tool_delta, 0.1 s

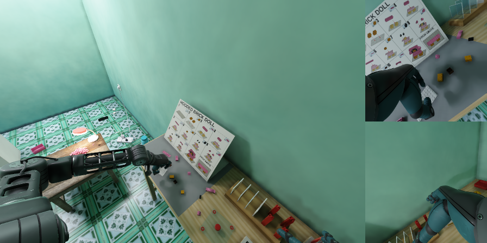R 321 482 94, 2 65 76, 100 5 -7, 96, tips 15 -12 123, 21 106 124, 4 106 125, -13 107 122. L -116 751 439, -8 100 -3, -81 -8 -59, 18, tips 17 -24 107, 17 -70 108, 7 -44 72, -10 -40 66. Base. Head 51 41. Camera 1540, 0 66 75, 100 0 0

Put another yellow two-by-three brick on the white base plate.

R500500500 L535485490504501531503t500502499i500498500m499501502r500499500 B500500500
